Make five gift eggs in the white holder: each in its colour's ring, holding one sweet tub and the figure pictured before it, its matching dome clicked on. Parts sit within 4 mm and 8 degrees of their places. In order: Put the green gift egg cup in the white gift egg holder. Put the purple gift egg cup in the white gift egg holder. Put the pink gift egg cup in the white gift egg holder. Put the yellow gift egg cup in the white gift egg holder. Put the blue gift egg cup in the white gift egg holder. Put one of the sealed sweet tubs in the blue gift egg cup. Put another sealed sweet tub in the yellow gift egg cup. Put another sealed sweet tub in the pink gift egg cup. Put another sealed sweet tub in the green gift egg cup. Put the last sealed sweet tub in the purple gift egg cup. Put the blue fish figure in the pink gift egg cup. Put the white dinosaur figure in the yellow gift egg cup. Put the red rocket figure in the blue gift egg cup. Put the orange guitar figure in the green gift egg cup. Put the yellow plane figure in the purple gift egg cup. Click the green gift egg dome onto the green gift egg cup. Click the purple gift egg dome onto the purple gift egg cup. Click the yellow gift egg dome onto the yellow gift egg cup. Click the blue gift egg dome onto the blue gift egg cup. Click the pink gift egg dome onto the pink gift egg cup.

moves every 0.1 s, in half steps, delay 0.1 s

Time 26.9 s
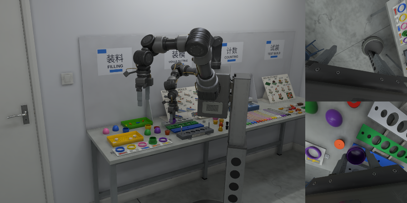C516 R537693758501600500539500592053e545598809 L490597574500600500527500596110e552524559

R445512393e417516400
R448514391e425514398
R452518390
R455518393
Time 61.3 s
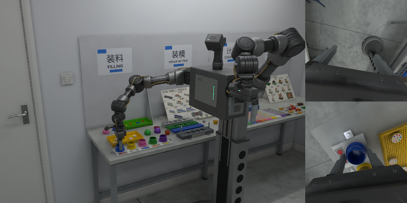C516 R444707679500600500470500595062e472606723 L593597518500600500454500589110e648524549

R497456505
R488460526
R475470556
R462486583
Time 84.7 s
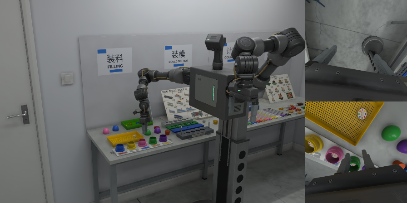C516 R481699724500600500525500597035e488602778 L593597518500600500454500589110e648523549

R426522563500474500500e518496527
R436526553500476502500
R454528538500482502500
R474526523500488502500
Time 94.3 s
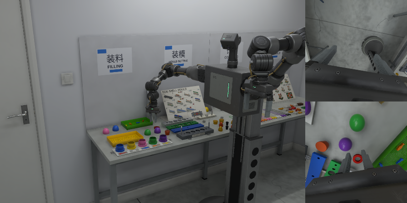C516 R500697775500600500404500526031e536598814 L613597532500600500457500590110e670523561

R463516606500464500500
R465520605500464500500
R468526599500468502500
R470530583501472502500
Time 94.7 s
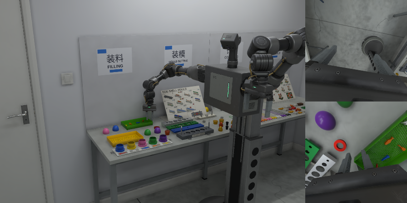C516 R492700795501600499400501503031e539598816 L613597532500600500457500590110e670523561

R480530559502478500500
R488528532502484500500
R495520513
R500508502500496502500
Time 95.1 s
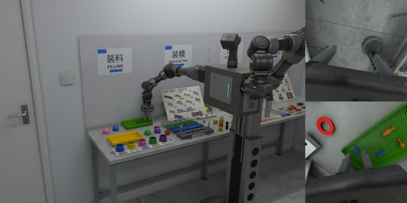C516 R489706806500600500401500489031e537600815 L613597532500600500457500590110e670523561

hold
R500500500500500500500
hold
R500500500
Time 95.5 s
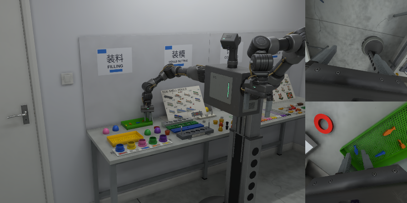C516 R489707806500600500401500488031e537600815 L613597532500600500457500590110e670523561

R500500498500500500492
R500502498
R500506500
R500514500
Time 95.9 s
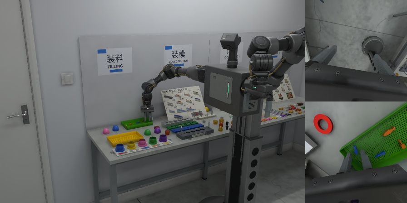C516 R489707806500600500401500489023e537601815 L613597532500600500457500590110e670523561

R500520498
R501526496e486506490
R500528498e486506489
R500522500e488506491
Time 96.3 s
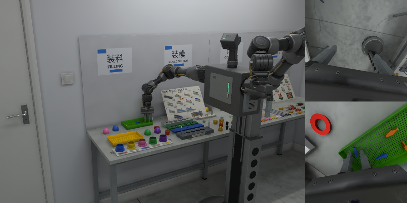C516 R489711806500600500401500488023e535602813 L613597532500600500457500590110e670524561

R502516500
R500508500
hold
R500500500
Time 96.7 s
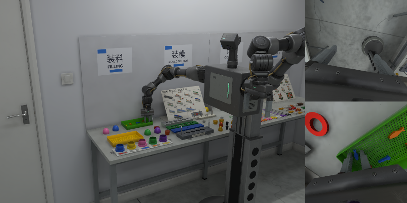C516 R489714806500600500401500489023e534603812 L613597532500600500457500590110e670524561

hold
hold
R500500500500500500487
hold
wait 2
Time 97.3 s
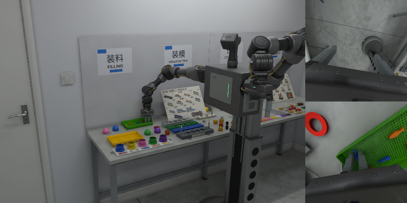C516 R489714806500600500401500489013e534603812 L613597532500600500457500590110e670524561

R500492500500500500496
R500478500
R500460498
R500448492500504500500
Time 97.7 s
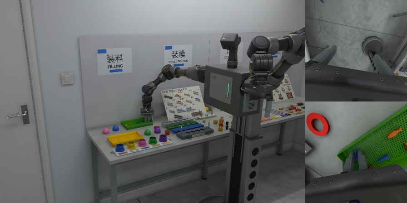C516 R488710806500600500401500489013e535601813 L613597532500600500457500590110e670524561

R499446469500510500500
R496452437500518500500
R493464406500524498500
R490472387500528498500
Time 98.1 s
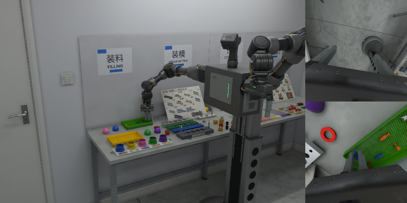C516 R488701795500600500400500499013e536598814 L613597532500600500457500590110e670523561

R490478376500528500500
R490482376500528500500
R492486377500530500500e443496445
R492488377500530500500e439494436
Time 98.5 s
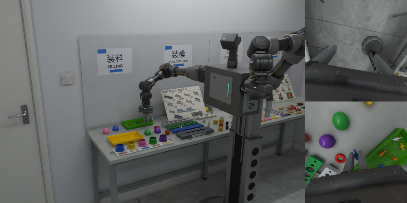C516 R486697771500600500402500519013e526598805 L613597532500600500457500590110e670524561

R490490376500530500500
R491492374498530500500
R491496374498530500500
R491498374500530500500
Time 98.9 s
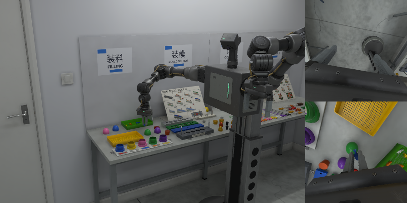C516 R484696746500600500408500538013e515598791 L613597532500600500457500590110e670524561

R492500377500530500500
R490502376500530500500
R491504374500530500500
R490508376500530500500
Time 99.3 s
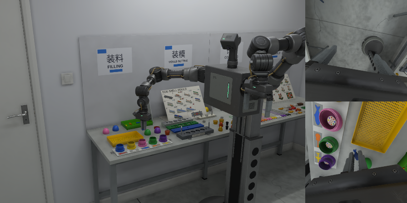C516 R483696722500600500417500556013e506601771 L613597532500600500457500590110e670524561

R493514383500528500500e472516393
R493522398500526500500e481516405
R496526423500520502500
R496526456500512502500
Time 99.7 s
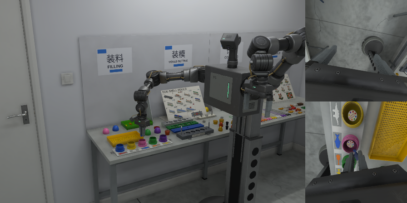C516 R482700701500600501429500570013e501605752 L613598532500600500457500590110e670524561

R498518483500506502500
R499510496
hold
R500500500
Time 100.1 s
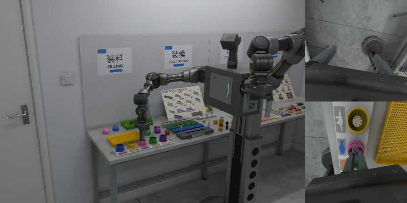C516 R481702699500600500430499572013e501607749 L613597532500600500457500590110e670524561

hold
hold
R501510502499500498500
R501520502
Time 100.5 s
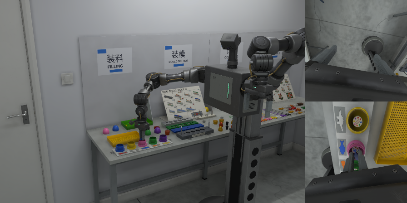C516 R481703699500600500430500572013e501607749 L613597532500600500457500590110e670524561

R501528502
R500530500
R500528500
R500518498
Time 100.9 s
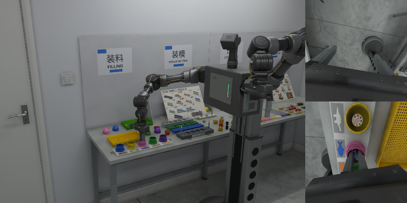C516 R482709699501600500430501572013e502611748 L613597532500600500457500590110e670524561

R500508498
hold
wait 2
R500500500500500500510
R500500500500500500505
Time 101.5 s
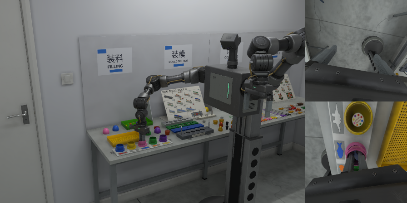C516 R482710699501600500430501572013e502611748 L613597532500600500457500590110e670524561

hold
hold
R500492500
R500478500
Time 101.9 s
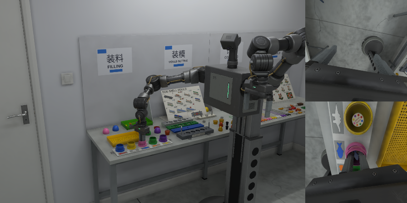C516 R482710699501600500430501572018e502611748 L613597532500600500457500590110e670524561

R499462504501502502500
R498450508500504502500
R492448527500510500500
R478456557499520498500
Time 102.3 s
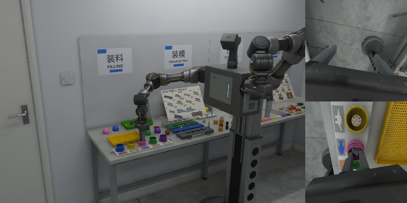C516 R481701701500600500433500574018e502606752 L613597532500600500457500590110e670524561

R470468585497526497500
R461480604497532497500
R459488612497532497500
R459492612497534497500
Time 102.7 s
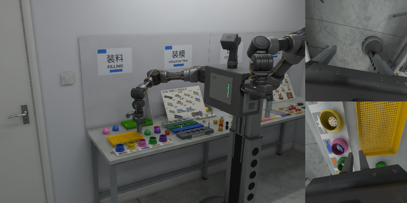C516 R474696719501600498449503586018e504603767 L613597532500600500457500590110e670524561

R459496612497534497500
R459498612496534499500e520490556
R457502613496532499500e520494548
R457504613496532499500
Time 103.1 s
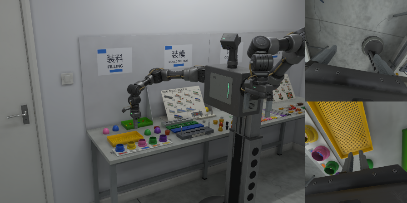C516 R465695741502600494470506595018e509602779 L613597532500600500457500590110e670523561

R459510614496534499500
R457510611496534501500
R459516612496534501500
R459520612496534501500
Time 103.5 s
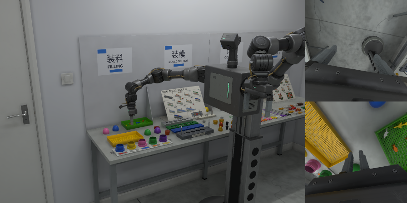C516 R457698764501600491492509599018e511604783 L613597532500600500457500590110e670523561

R462524602496532499500
R467530589498528500500
R472532565500522502500
R483528539500514502500
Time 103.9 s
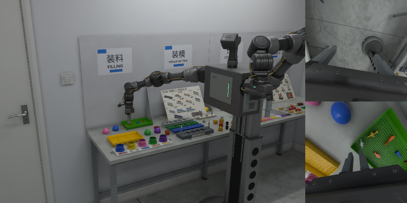C516 R450703781499599488512512599018e508612774 L613597532500600500457500590110e670523561

R492518517
R497510505
hold
hold
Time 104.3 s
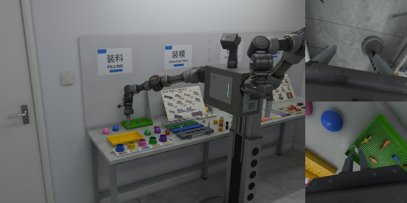C516 R449706783498599488514512598018e507616769 L613597532500600500457500590110e670523561

hold
R500502500500502500504
R500506500
R502514499
R502520499
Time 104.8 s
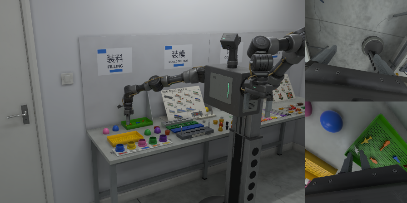C516 R449707783498599488515512598022e507617768 L613597532500600500457500590110e670523561

R500528498
R498530500
R500526500
R500516500
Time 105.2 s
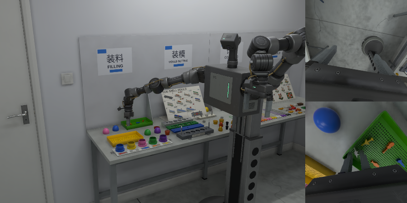C516 R450713783499599488515512598022e508622766 L613597532500600500457500590110e670523561

R500506500
R500502500
hold
hold
R500500500502500500488
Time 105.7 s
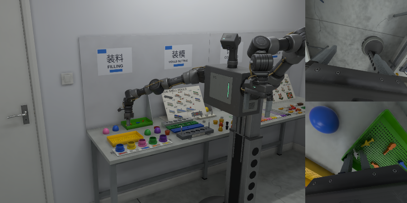C516 R449713783498599488515512598022e508622766 L613597532500600500457500590110e670523561

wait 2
R500500500500500500496
hold
R500500500500500500496
R502492500
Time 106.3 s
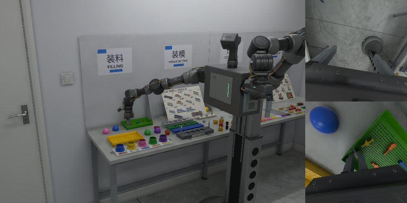C516 R449714783498599489515512598013e508622766 L613597532500600500457500590110e670523561

R502480500
R500464500
R500452498500498500500
R505448481500494500500
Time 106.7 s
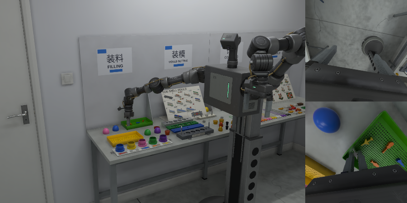C516 R449709783498599489515512598013e508617769 L613597532500600500457500590110e670523561

R509452453500488498500
R512458425502482499500
R514466405504476499500
R515472393504474501500
